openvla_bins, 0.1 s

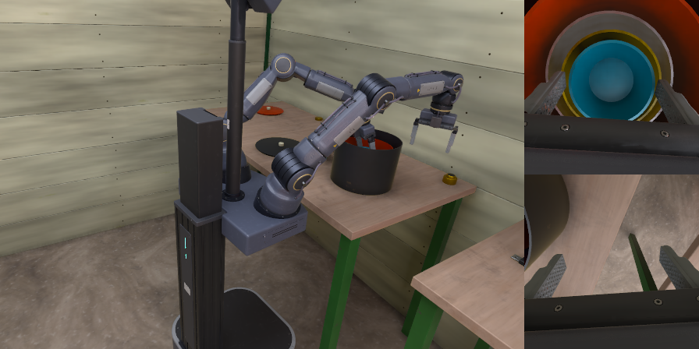R 602 -106 1285, -7 90 44, 85 28 -45, 110. L 429 -105 1479, 27 82 50, 23 45 -86, 105. Base. Camera 681, 6 -90 -44

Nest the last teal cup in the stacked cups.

127 127 129 128 128 128 255 128 117 123 128 128 128 243 128 128 128
